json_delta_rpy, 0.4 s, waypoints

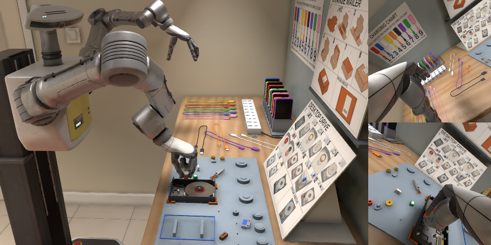R 508 -128 60, 4 0 -100, 100 -1 4, 1, tips 17 38 134, 17 63 135, 7 48 68, -12 46 61. L 451 419 335, 0 0 -100, -100 0 0, 104, tips 9 10 133, 25 -112 135, 6 -113 135, -11 -113 131. Base. Camera 605 -1133 662, -9 92 -38, 100 9 -2

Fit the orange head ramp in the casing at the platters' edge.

{"right": {"position": {"x": 1.8, "y": -0.8, "z": -7.3}, "rotation": {"roll": -0.1, "pitch": -0.1, "yaw": -2.3}, "grip": 0.00, "thumb": {"thumb_x": 2.0, "thumb_y": 12.0, "thumb_z": -4.0}, "index": {"index_x": 1.7, "index_y": -10.8, "index_z": -3.6}, "middle": {"middle_x": -0.1, "middle_y": -0.6, "middle_z": 0.6}, "ring": {"ring_x": 0.5, "ring_y": -0.3, "ring_z": -0.1}}, "left": {"position": {"x": 0.1, "y": 0.1, "z": -0.1}}}
